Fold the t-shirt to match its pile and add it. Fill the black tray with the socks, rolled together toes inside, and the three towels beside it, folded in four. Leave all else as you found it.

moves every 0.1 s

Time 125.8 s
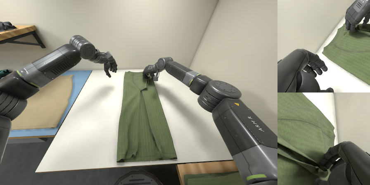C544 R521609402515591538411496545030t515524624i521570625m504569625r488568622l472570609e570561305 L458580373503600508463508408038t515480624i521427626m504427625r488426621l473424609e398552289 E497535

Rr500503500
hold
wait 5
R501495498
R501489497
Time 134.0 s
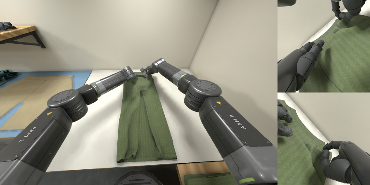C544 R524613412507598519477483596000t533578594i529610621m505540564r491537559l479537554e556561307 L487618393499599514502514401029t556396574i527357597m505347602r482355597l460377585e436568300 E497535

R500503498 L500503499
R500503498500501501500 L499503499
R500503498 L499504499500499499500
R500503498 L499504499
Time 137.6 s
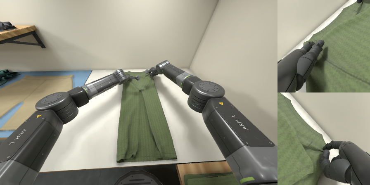C544 R532617413506598519478482596000t533578594i529610621m505540564r491537559l479537554e560562306 L476622392500599514502514401029t556396574i527357597m505346601r482355597l460377585e427570299 E497535

R501498498 L499499499
Ri500501501
Lm499501500
Lm499501500
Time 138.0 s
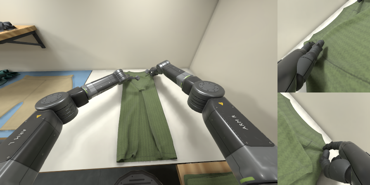C544 R532617413506598519478482596000t533578594i529611622m505540564r491537559l479537554e559562306 L476622392500599514502514401029t556396574i527357597m505346602r482355597l460377585e427570299 E497535

Ri499499500 Lm499500499
Lm499501499
Ri499500499 Lm499500498
Lm499500498
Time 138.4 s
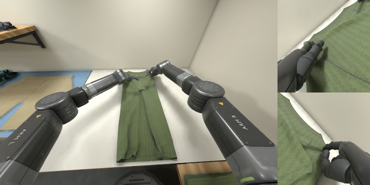C544 R532617413506598519478482596000t533578594i529610622m505540564r491537559l479537554e559562306 L476622392500599514502514401028t555396574i527357597m505348604r482355597l460377585e427570299 E497535

Ri500500499 Lm499500497
R500493496 L500493498m499499495
R500482495 L500483496m499496491
R501473493500500499500 L500473494m499496493e495485502
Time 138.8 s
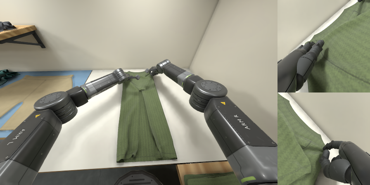C544 R532614412506598519478482596000t533578594i529610621m505540564r491537559l479537554e562561306 L476620391500599514502514401029t555396574i527357597m504347600r482355597l460377585e426569299 E497535

R500469490500499499500i500500501 L500469491500500501500m500497498
R501475486500497500500 L500476488500502501500m501502505
R502486484499494500500 L501487485500505500500m501503506
R502496481499491500500i500499500 L501496482499508500500
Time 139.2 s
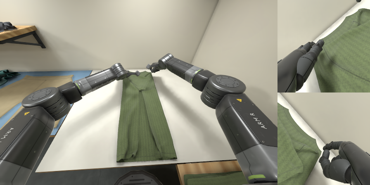C544 R532605409506598520475482595000t533578594i529611621m505540564r491537559l479537554e571555305 L476611388499599514500514401030t555396574i527357597m504345599r482355597l460377585e421564299 E497535

R501498479499490500500 L500498480499509500500
R502497475499490501500 L499498477500509500500
R502497472499490501500 L500498474500509500500
R503498469499490501500 L500499471500509500500
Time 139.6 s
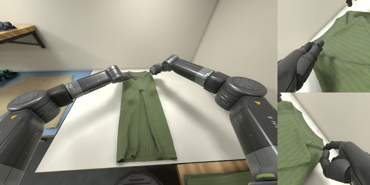C544 R533605401503598519463483591000t533578594i529610621m505540564r491537559l479537554e583555301 L476611380501599514488514402029t555396574i527357597m504347602r482355597l460377585e412565295 E497535

R503499467499491500500e529497487 L500499468500509500500e477500490
R503498464499491500500e530496486 L499500465500509500500e476499488
R503498460499490500500e530497484 L500499463499509499500e477499487
R504498457498490500500e531499481 L500499460499509499500e477501486
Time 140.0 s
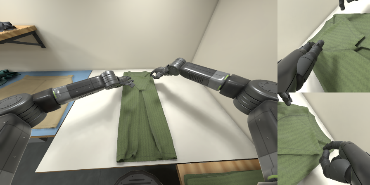C544 R534604388501598519451484586000t533578594i529610621m505540564r491537559l479537554e596554295 L476611368503599514476515404029t555396574i527357597m504347602r482355597l460377585e402565291 E497535

R504499454498490500500e530499480 L500499457499509500500e477501485
R504499452498490501500e530500478 L499499455499509500500e477501485
R504499449499490501500e530500476 L499499453499509500500e478500484
R505499446499490500500e529500473 L499500449500509500500e478500482
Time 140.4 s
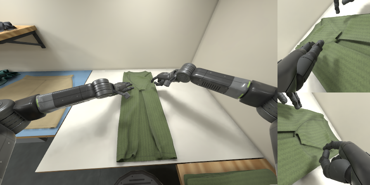C544 R535604369498598517440485578000t533578594i529610621m505540564r491537559l479537554e609553286 L476610351505599513464514408029t555396574i527357597m504347602r482355597l460377585e393565285 E497535

R505499443499490500500e528499471 L499499446500509500500
R505499445498491500500 L499499447499509500500
R504500448498492500500 L499500451499508500500
R503500457498494500500 L500500460499506500500
